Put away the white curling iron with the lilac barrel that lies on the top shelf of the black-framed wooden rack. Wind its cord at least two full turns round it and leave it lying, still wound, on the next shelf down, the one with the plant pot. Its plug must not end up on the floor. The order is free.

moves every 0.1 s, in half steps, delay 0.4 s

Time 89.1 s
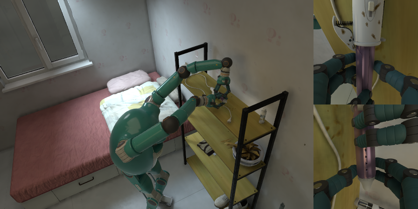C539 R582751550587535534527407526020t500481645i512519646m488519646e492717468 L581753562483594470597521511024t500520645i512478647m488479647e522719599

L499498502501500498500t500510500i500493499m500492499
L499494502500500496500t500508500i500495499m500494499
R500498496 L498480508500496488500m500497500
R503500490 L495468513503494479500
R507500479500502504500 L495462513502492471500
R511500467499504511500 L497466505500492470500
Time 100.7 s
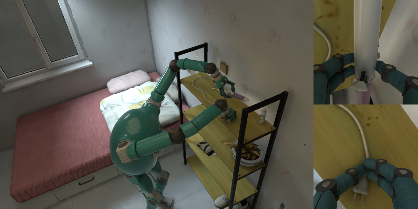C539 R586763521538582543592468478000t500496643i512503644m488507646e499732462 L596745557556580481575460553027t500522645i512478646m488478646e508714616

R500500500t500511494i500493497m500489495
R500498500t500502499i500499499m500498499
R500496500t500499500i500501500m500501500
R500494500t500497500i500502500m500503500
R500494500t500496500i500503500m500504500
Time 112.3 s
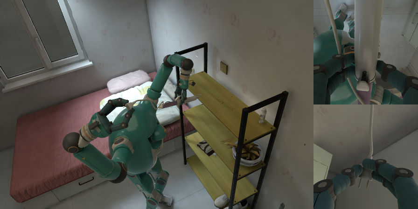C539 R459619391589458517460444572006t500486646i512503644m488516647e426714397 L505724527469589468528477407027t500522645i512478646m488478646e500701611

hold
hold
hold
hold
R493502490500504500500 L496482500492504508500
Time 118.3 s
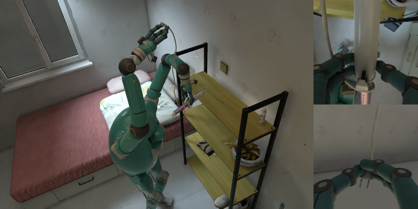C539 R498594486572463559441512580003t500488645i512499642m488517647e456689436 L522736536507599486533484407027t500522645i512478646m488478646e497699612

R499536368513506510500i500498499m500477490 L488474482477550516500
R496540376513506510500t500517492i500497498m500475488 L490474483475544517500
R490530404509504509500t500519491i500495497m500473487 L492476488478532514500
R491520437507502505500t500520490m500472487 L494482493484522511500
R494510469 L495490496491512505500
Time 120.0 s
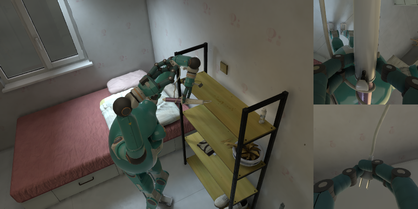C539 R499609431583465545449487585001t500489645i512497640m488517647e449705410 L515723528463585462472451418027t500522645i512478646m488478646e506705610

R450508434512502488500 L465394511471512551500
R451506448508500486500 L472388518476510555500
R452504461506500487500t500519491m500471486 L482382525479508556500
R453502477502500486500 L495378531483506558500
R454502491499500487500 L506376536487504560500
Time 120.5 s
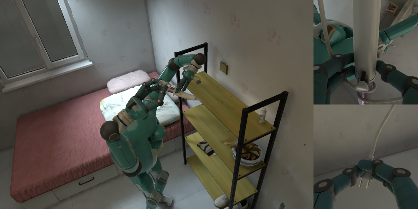C539 R486614408580455539449481584001t500489645i512497640m488517647e443714401 L504700526429550450485421441027t500522645i512478646m488478646e509708610

R456502505495498487500e489520486 L521380538493504560500e509510500
R455502517493498486500 L532386541497502562500
R457502527491498485500 L544396539503502563500
R454496539488496484500 L549402537506502560500
R457496549488494484500 L558418528511504559500
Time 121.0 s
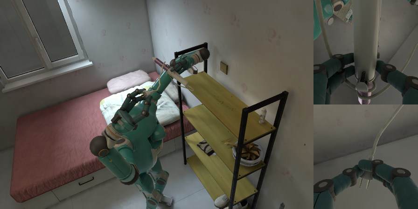C539 R474615400574444538446484583001t500489645i512497640m488517647e439720396 L501667534414500450527416453027t500522645i512478646m488478647e510709609

R457496553488492484500 L565432522513504558500
R457496558487492485500 L571446512518502558500
R456494564485492485500 L575456505521502557500
R453494571484490482500 L573470497523502556500
R454496574484490482500 L575484489527502553500
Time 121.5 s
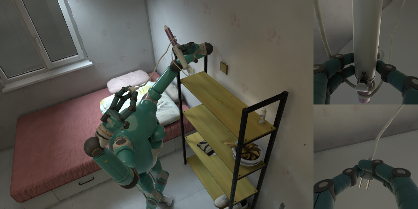C539 R461614410564438546442500582001t500489645i512497640m488517647e441723395 L514640543424458450565446447027t500522645i512478646m488478647e511710609

R454496578483490484500 L576502481531502553500
R456498584480488487500 L573516473535500550500
R458500589477490488500 L565532467539500546500
R462502595477492488500 L557546464541498540500
R466506596476492489500 L550562461546498535500
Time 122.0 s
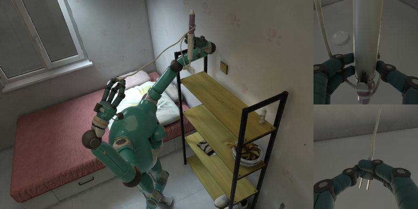C539 R449613429550437558438520576001t500489645i512497640m488517647e444721398 L535631542450439438579497439027t500522645i512478646m488478647e511710610

R472508597475494493500 L542572460551498533500e497496503
R479508596476496496500 L531582459553496528500
R485506594476498496500 L518588464555494524500
R491506590477498497500 L506594468557494519500
R493506589479498497500t500518492m500471485 L496596474559496515500
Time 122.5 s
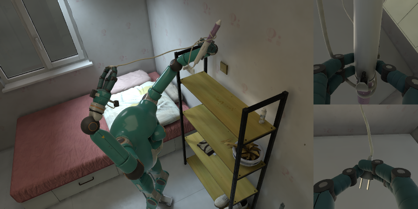C539 R439614454539446574435541564001t500489645i512497640m488517647e447713403 L551644532472453416571549449027t500522645i512478646m488478647e510709610

R501504586480500500500 L487598481560496509500
R508502585480500500500 L477598488561496505500
R511498584482500501500 L467596496561498501500
R516498582483500503500 L459596504561500496500
R521498581487500505500e503466543 L452596514561504492500e474486508
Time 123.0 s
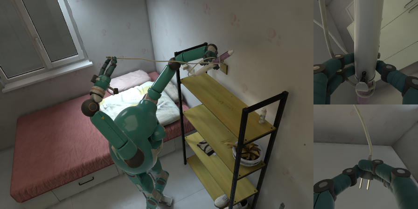C539 R436616479537461585436555553001t500488645i512497640m488517647e449702412 L554670523482498402561578487027t500522645i512478646m488478647e506705611

R527496582489500506500e505470544 L447594520558506488500e474484508
R532496580490498509500 L444590528557512484500e473484506
R536498577491498511500 L441586531555516480500
R537500573493498512500 L442580531552520477500
R542500569492500512500 L443574530547526473500e479492508
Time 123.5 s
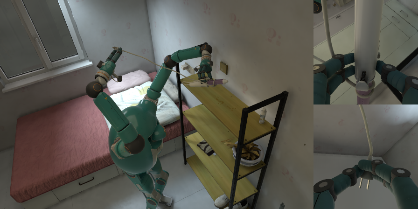C539 R440617501538476589435561544001t500488645i512497640m488517647e450692424 L544697524483550415564571529027t500522645i512478646m488478647e498700613

R546500560494502513500 L447566525542530468500e487498510
R549500552497502512500 L452556520537532466500e487498510
R552500541499504513500 L456548515531536464500
R552498530501506513500 L459540508528538462500
R553498519501508512500 L463534499523540462500
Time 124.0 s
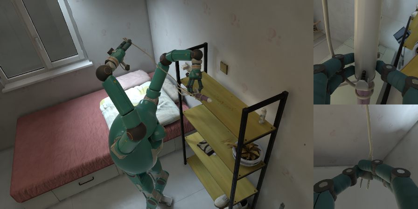C539 R451617521539488591428558539001t500488645i512497640m488517647e454687438 L529720532487586450583537542027t500522645i512478646m488478647e493698616

R555496509503508512500 L466528494519542462500
R559494495505510513500 L468522488516544463500
R559492485507510514500 L471514483512544464500
R560492474510510513500 L467508476510546463500
R561490461511508514500 L463502470505548463500
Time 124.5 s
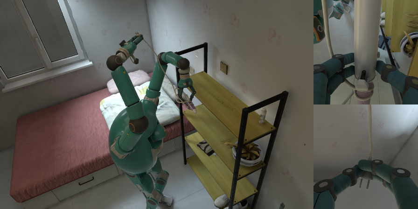C539 R465616530545493589424549542001t500489645i512497640m488517647e456685445 L519733535508597475599496515027t500522645i512478646m488478647e488696617

R563486442516508514500 L458496466502548466500e490498502
R564486425521508516500 L453488462499550469500
R564486406525508518500e506520457 L447480457496552470500
R562486390527508518500e504524451 L438472453492552473500
R557488376531506518500e506530446 L429464453489550475500
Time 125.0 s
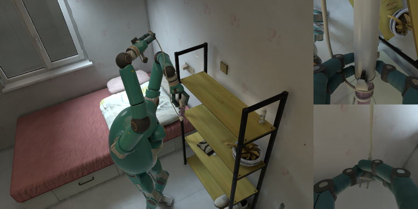C539 R482614524553493584422535552001t500489645i512497640m488517647e458687444 L510735530531592475588462472027t500522645i512478646m488478647e483694617

R553494370534502517500e509538445 L424456455485548480500e499502502
R546500367534500517500e505540443 L419448462481546483500e488502512
R533504366534498517500e501542444 L411440469480546487500e484502517
R531518365534494517500e505550443 L403438481478544490500e495508517
R517518378531490514500e500546450 L406434489476538494500e493510521
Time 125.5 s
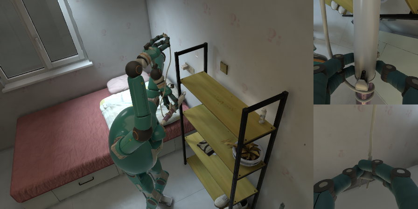C539 R499610495560482578422507562001t500489645i512497640m488517647e461695431 L494728517537580453555440441027t500522645i512478646m488478647e481695618

R512518409525490513500m500470484 L425446497480530496500e489508519
R509516440517494510500 L446464502486522498500
R501506472 L472480503
R501502492502498501500 L491494500498504499500
L500500500
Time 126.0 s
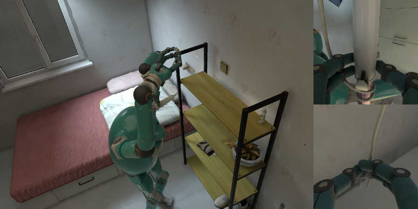C539 R506613461560469574420477556001t500489645i512497640m488517647e461706417 L470712511521565427525424440027t500522645i512478646m488478647e478696623

hold
hold
L497498503
R501504498504494502500 L483484510493506501500
R502512495507486503500 L463464519486510502500
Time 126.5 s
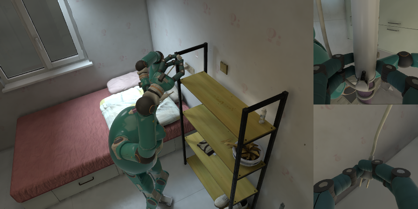C539 R507614455559467574419472552001t500489645i512497640m488517647e461708416 L464708511516561423520421442027t500522645i512478646m488478647e478696623

R503522493511474505500 L444440532476516505500
R502528490514468504500 L429418543468520508500
R504530491516466503500 L424400547462520512500
R503528493516468498500 L428390549460520517500
R503524493518472495500 L443380549459518523500e509522519
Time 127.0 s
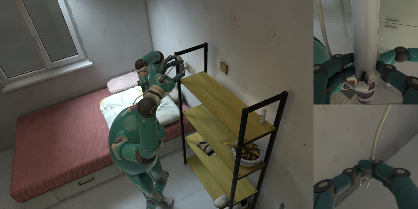C539 R507616455554466577416469545001t500489645i512497640m488517647e463711415 L459703513512556418519418447027t500522645i512478646m488478647e478699627

R505518493517478490500 L459374548457514527500e510516513
R506512492518486484500 L480370546457510533500
R501506494519492482500t500515493i500499499m500472485 L492368547458508536500
R497504492522496481500t500510496i500503502m500478490 L510368551460506541500
R492498492521500477500t500507497i500506503m500481492 L526370551460506546500
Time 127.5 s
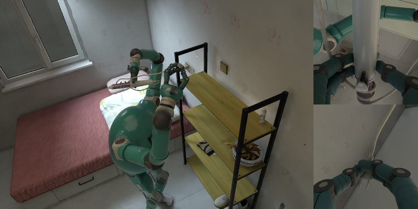C539 R507623452531454583408465515001t500488645i512497640m488517647e473724415 L441674526491523403527407475027t500522645i512478646m488478647e479705634

R487494490522504475500i500506503m500482493 L545378551461504548500
R482490492522508475500m500483493 L561386551465502550500
R473490492520510474500 L573396552468502552500
R465490495518510473500 L585408551470500552500e505502498
R460490502517510472500 L597422547474500554500
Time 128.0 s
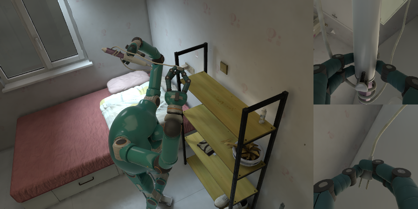C539 R506624450517435574402481505004t500487646i512500642m488517647e481735419 L442638539484482403560420505027t500522645i512478646m488478647e478707635

R455492508515510472500e516518518 L609436546478498556500
R444492519510510472500e512512518 L614454544479498556500
R438494527506512472500 L621472538485496559500
R436496535500514471500 L629492531490494561500
R437498544492516473500 L633510522495492561500
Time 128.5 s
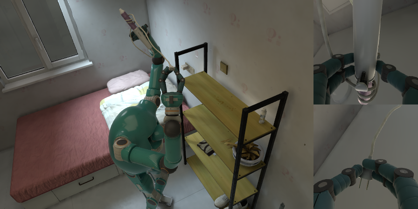C539 R497621448505420560401503513005t500487646i512503643m488517647e486742424 L466613552500453412590461521027t500522645i512478646m488478647e478707635

R437500558485518474500 L630530512500490559500
R438500566478522475500 L623548504507486558500
R443502573471528476500 L613566497514484557500e503494493
R448504578466530478500 L603582491520482555500e505492489
R461508579462532481500t500510496i500499500m500482493 L592596484527480552500
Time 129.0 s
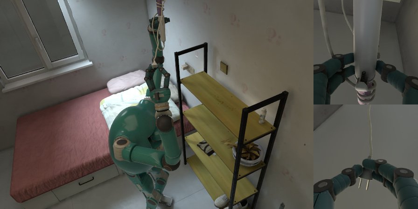C539 R480620457492420560407527525006t500487646i512503643m488517647e488741428 L500610561531454417595515527027t500522645i512478646m488478647e478707635

R471510581463530486500t500513495i500497499m500480492e464442477 L579606480534480546500
R474510583462528487500t500515494i500496498m500478491 L560612478539484541500
R480512585462524492500t500517492i500494497m500477489 L545620476544488539500
R486512586465520495500t500519491i500494497m500474488 L532622477548492534500
R489512585466516498500t500520490i500494497m500472487 L519622476552496530500
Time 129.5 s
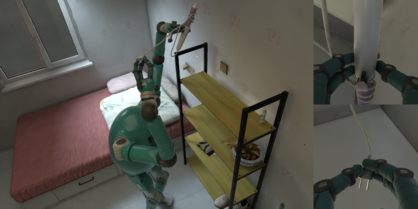C539 R467622479497442581424554536005t500487646i512503643m488516647e481727424 L529632559559492420572551548027t500522645i512478646m488478647e478704632

R491512584469512501500 L506620476557502525500e508484477
R493510580472510503500i500497498 L492614479557508519500
R499508576476510505500 L482608481558514513500
R503506571479508508500t500517492i500499500m500474488 L477602483558518506500
R509504563482508512500t500512495i500503501m500478490 L472592483556522501500
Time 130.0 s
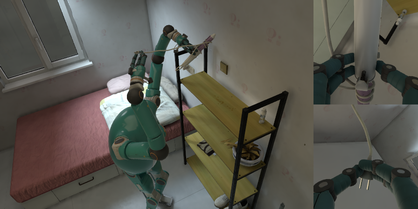C539 R463625502511471595434569529001t500488645i512497641m488517647e474711427 L539665553560544433551542574027t500522645i512478646m488478647e479700627

R515502555485508515500t500507498i500507503m500482493 L471584483553524495500
R521500546486508516500 L468576484551528490500
R524498539491510516500 L466568487550532485500
R529496533495510517500 L464560486547534483500
R534496526496510520500 L463554484543536482500e499498497
